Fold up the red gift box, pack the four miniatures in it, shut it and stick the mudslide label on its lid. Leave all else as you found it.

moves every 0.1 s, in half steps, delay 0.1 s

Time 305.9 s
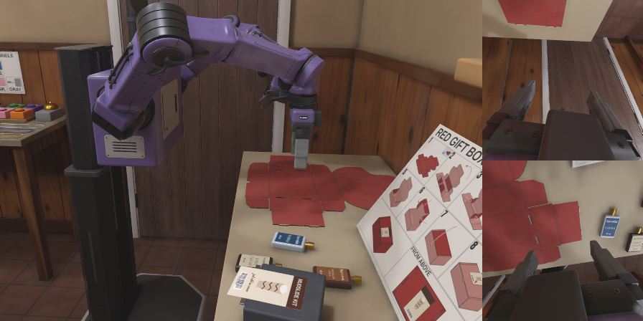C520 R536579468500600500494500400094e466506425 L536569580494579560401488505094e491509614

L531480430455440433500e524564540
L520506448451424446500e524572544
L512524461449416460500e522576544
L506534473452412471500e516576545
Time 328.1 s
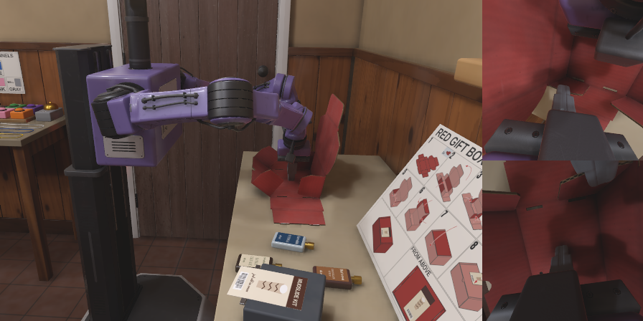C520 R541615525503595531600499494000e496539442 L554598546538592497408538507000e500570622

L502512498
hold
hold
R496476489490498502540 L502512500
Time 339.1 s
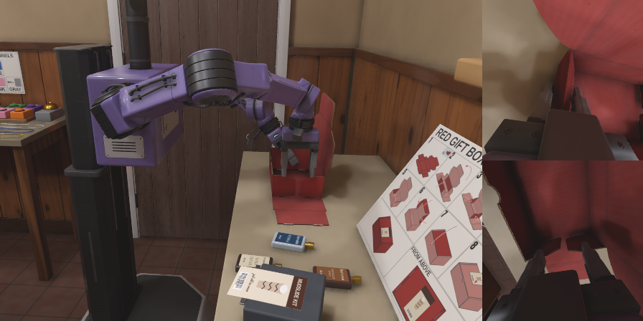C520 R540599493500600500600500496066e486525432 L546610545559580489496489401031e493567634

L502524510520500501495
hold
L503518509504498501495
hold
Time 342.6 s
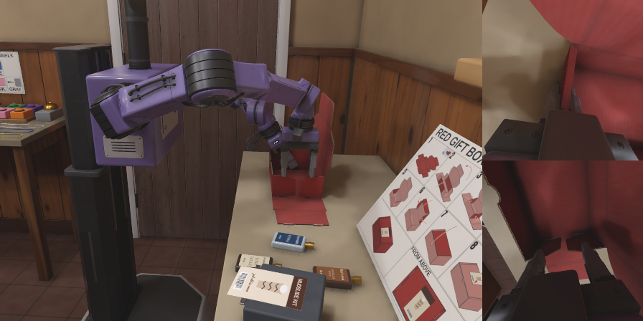C520 R540599493500600500600500495066e486525432 L546613547557582499497500400014e496568629

R497434463500542500500e465460479
R493450440500572500500e456462467 L504516499
R490478420500596500500e452470458
R489496411500606500500e450474456 L504516501
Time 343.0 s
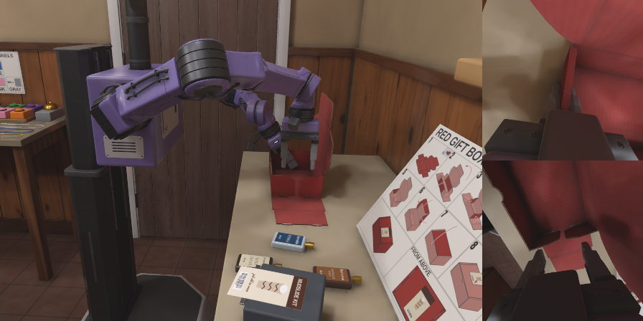C520 R539591488500600500598500478066e482520430 L546613547557582498496500400013e496567630

R492506406500608500500e452480458
R494516402500610502500e453486461
R501530395500610502500e459496464
R507542388500610502500e465504464
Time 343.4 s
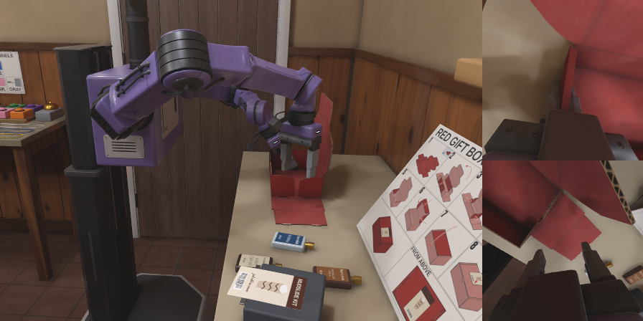C520 R538591472501600500563500423066e473516421 L546613547557582498496500400013e496567630

R511552382500610500500e470510467
R513554385500604500500e476510472
R510542417500576500500e485508482
R507524453e493504491
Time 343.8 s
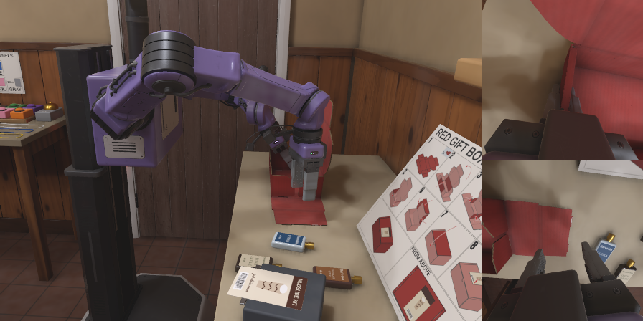C520 R539599454500600500509500400066e468518417 L546613547557582498496500400013e496567630

Re498502498
R503504494 L506516501
hold
hold
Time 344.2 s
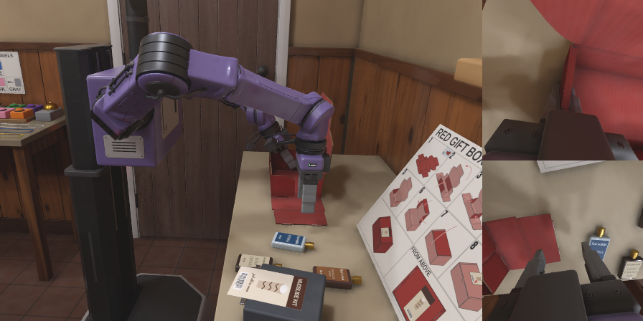C520 R539601450500600500497500400066e468518416 L546613547557582498496500400013e496567630

hold
hold
R504504501
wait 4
R504502503e500522486
Re500544474
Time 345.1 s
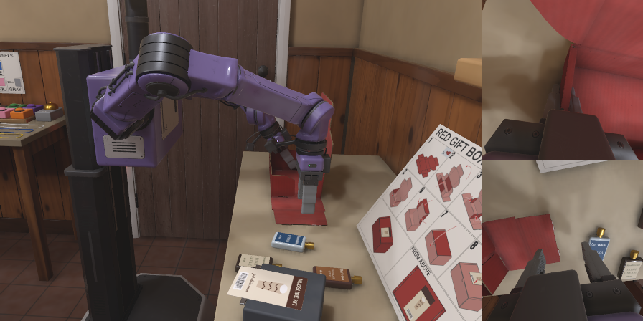C520 R539601450500600500497500400066e468518416 L546613547557582498496500400013e496567630

Re499562465
Re499568465
Re498568469
R502502498e500568474
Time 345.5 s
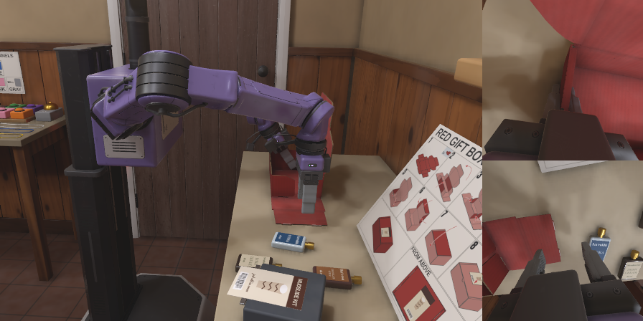C520 R539601450500600500498500400066e468529411 L546613547557582498496500400013e496567630

Re499568478
Re500558484
R502502498500502500500
hold
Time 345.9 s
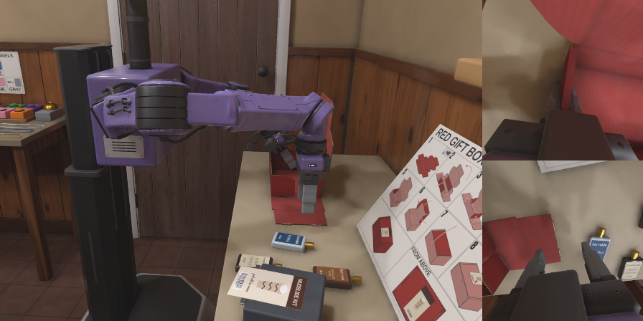C520 R539601450500600500497500400066e468536408 L546613547557582498496500400013e496567630

hold
hold
hold
R500522500500500502460
R500542500500500502460
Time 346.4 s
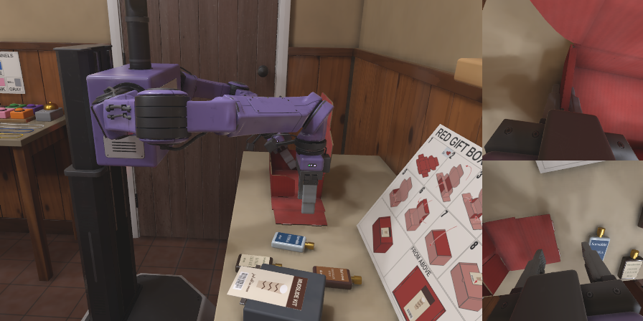C520 R539601450500600500497500400066e468538407 L546613547557582498496500400013e496567630

R498558500500500502460e504522499
R500562500500500500464e506528499
R502560500
R502558502
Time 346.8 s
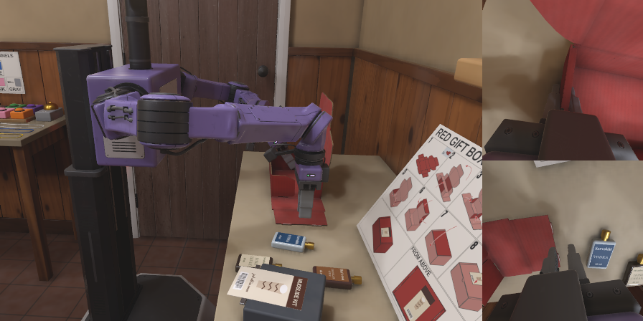C520 R539608450500600500497500400005e468541407 L546613547557582498496500400013e496567630

R503552505
R503542509
R504528515
R504514517
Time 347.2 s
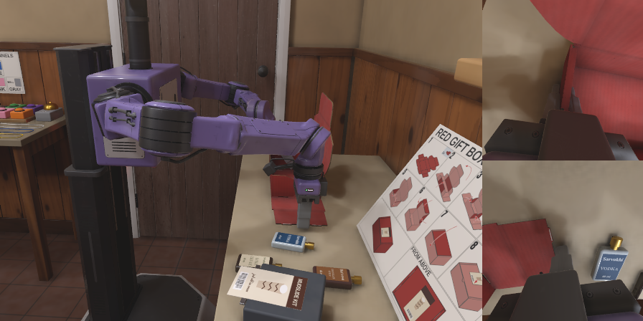C520 R539617451500600500497500400000e470544408 L546613547557582498496500400013e496567630

R502500516
R503490519502500502500 L506518501499498496500
R504476517
R504464515
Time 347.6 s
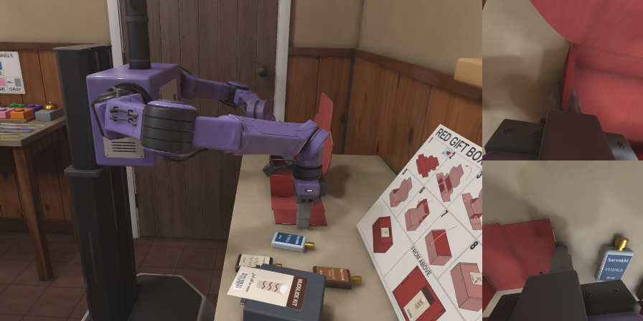C520 R539616452500600499497499400000e471543409 L546613547557582498496500400013e496567630

R503456521e500486502
R502452529e503488505
R503452535
R502454541
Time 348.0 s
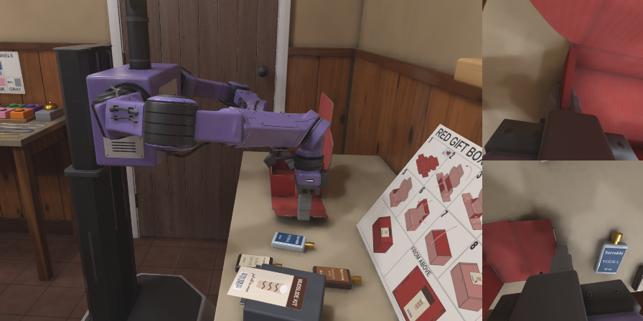C520 R539610453500600499496499400000e471541409 L546613547557582498496500400013e496567630

R503462549
R504470553
R504484557
R502496553
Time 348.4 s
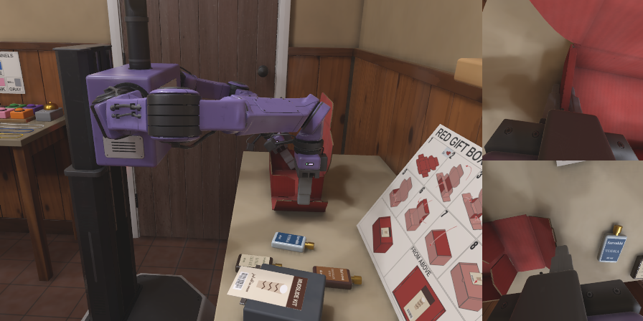C520 R539603459500600499496499400000e473538411 L546613547557582498496500400013e496567630

R502506541
hold
hold
L504516501
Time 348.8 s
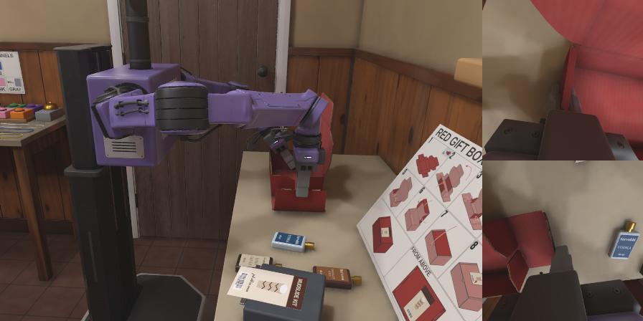C520 R539602466500600499496499400000e475536414 L546613547557582498496500400013e496567630

hold
hold
R503520482518500501540
R503538468535500499540
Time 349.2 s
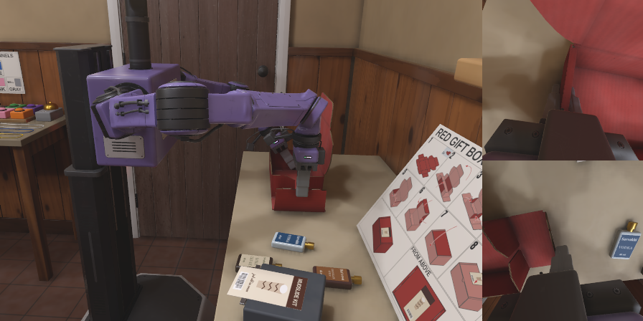C520 R539602466500600501497501400013e475537413 L546613547557582498496500400013e496567630

R502556472549500499531
R501558490557500498500e452564456
R502538512563500497500e457556465
R502514527569502498500e458552470
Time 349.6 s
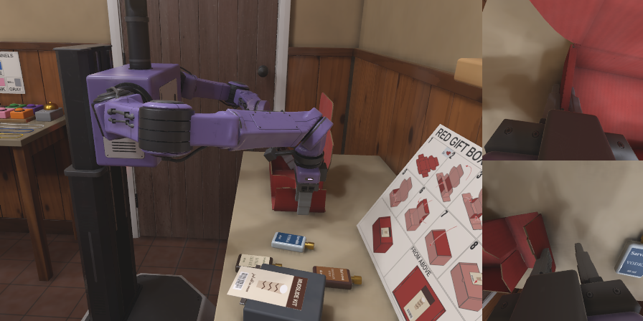C520 R539609462500597526497526403043e469543407 L546613547557582498496500400013e496567630

R504496543573500499500
R506474553575502497500
R507468564575500497500
R506470568573502497500
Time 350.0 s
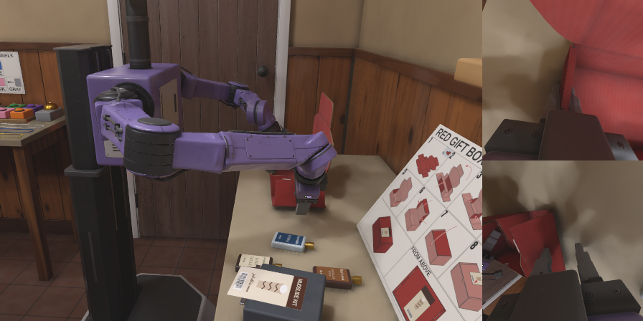C520 R539607470502576565497565424044e462552403 L546613547557582498496500400013e496567630

R506474568555502498500
R504480565535502499500
R505476563512500500500
R503478559498500500500
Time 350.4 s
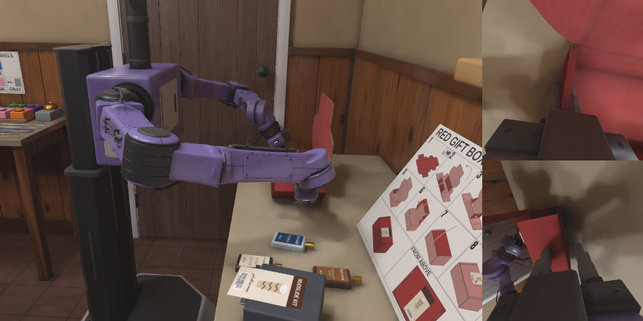C520 R540603480503558581498581442044e463555403 L546613547557582498497500400013e496567630

R507478552488504496500e515490508
R507482546485512492500
R510490542482520485500
R513496538479528479500
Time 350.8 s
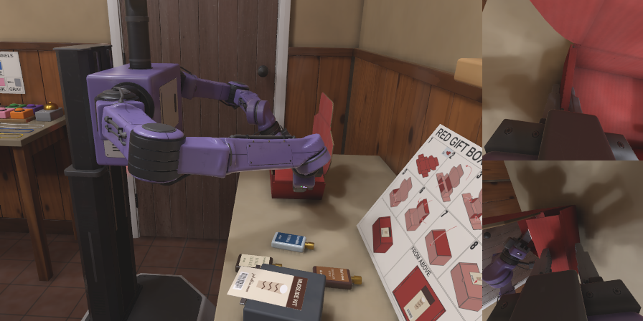C520 R541600487507563577498578437044e465554404 L546613547557582498497500400013e496567630

R513508536474532472500
R511514532467534467500
R511524524457532463500
R510530518447528462500e526462518
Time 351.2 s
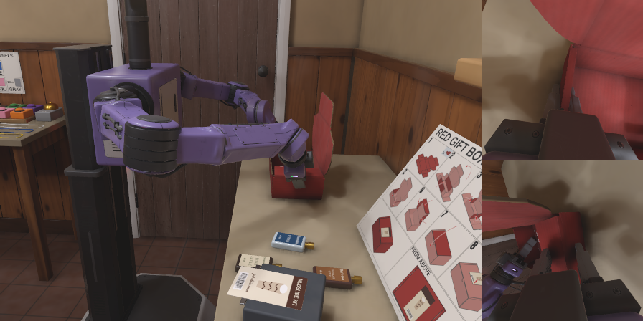C520 R542601493533572561497565424044e463548404 L546613547557582498497500400013e496567630

R510534512437524462500e546462531
R511532506432520466500e560468543 Le496516501
R512520502447514474500
hold
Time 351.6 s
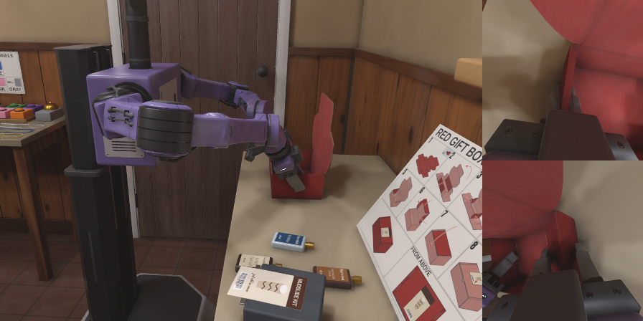C520 R543605494550579534497541409044e468544407 L546613547557582498497500400013e496567630

R509504497
hold
hold
hold
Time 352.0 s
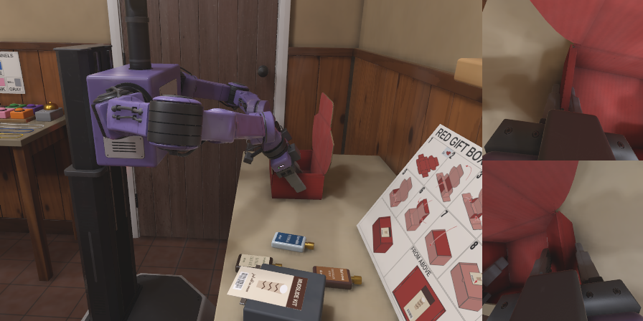C520 R543606494555579526497533406044e472542410 L546613547557582498497500400013e496568630

R509514497482502495495
R511524496465502491500
R511534496453502491495
R509536495452502495495
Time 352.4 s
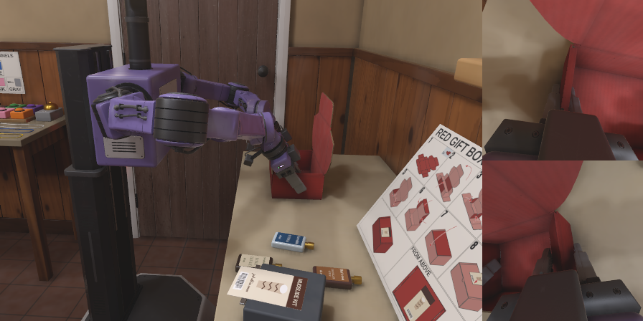C520 R544608494557580517497523403038e475541412 L546613547557582498497500400013e496568630

R505532493460502498495
R503530490470500500495
R501524490482500501495
R501524490490500501495
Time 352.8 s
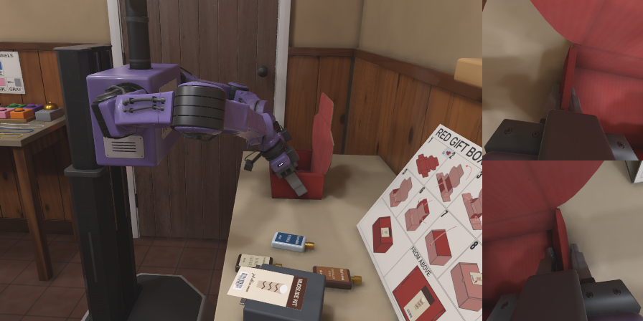C520 R545611493558581500497502400028e483538421 L546613547557582498497500400013e496568630

R501522492496500499495
R501520492498500500495
hold
R503520494500500498495
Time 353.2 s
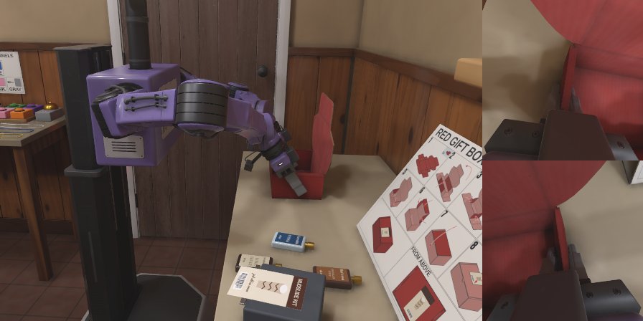C520 R544611493558582497497499400023e483537422 L546613547557582498497500400013e496568630

Re501518496
R503518496500498498495
R503518496500498498500
hold
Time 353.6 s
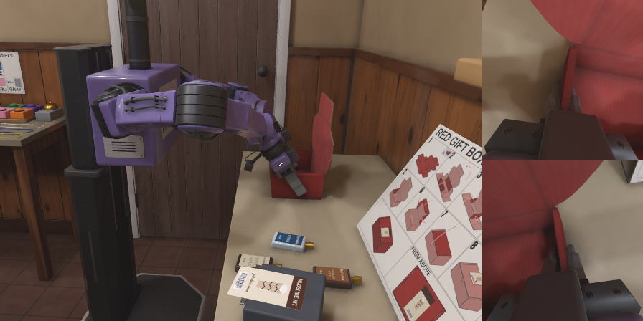C520 R544611492557582497496500400019e483538421 L546613547557582498497500400013e496568630

R502518498500498498495
R502518498500498498495
R502518500500498498491
R504518501500498498492
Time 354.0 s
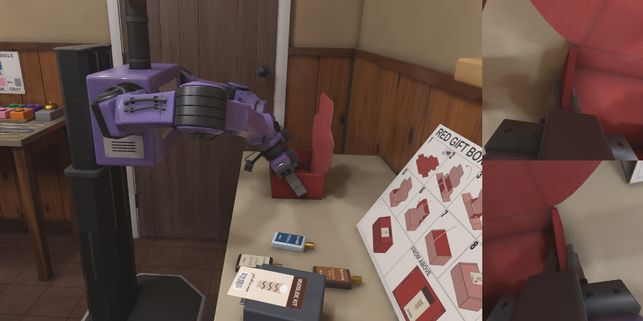C520 R544611492557582498496500400015e483538421 L546613547557582498497500400013e496568630

R504516503500498498493
R504516503498498498493
R504516503500498498493
hold
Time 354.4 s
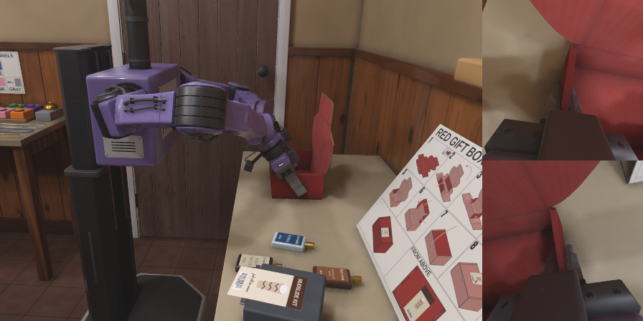C520 R544611492557582498496500400014e483538421 L546613547557582498497500400013e496568630

hold
hold
hold
hold
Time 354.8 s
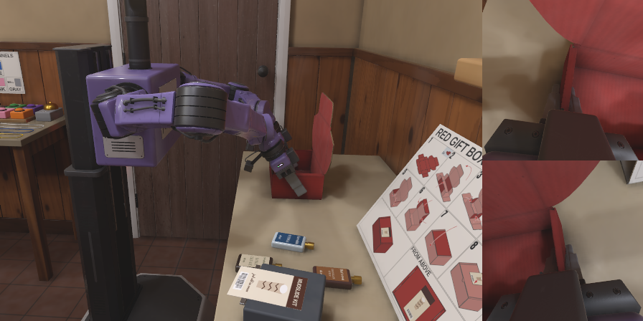C520 R544611492558582498496500400013e483538421 L546613547557582498497500400013e496568630

hold
hold
R503528505500498498508
R503538505
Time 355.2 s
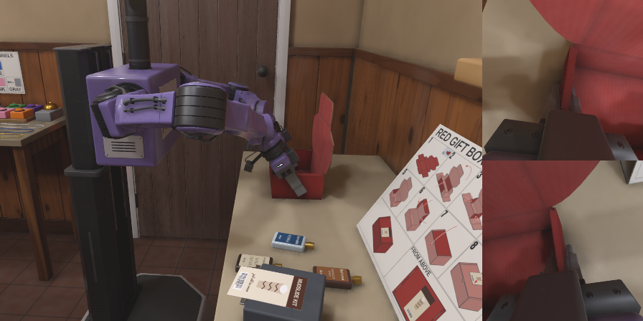C520 R544611492558582498496500400013e483538421 L546613547557582498497500400013e496568630

R503540505
R501540504500498498508
R503538505500498498500
R503532505501498496508
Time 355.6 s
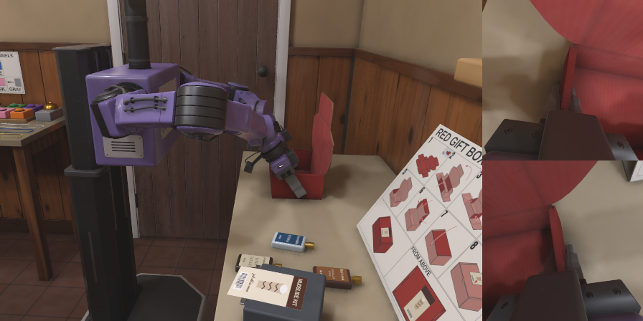C520 R544613492557582497496500400014e483538421 L546613547557582498497500400013e496568630

hold
hold
hold
hold
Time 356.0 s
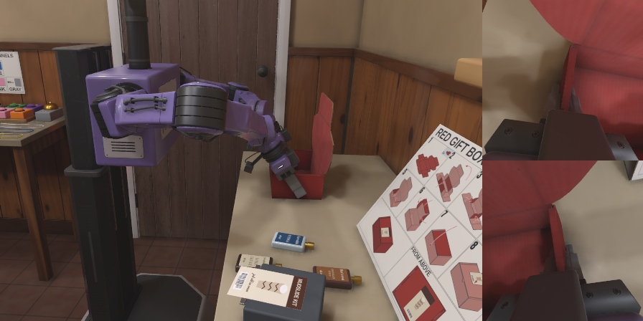C520 R544613492556583498496500400014e483538421 L546613547557582498497500400013e496568630

hold
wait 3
R504530503
hold
hold
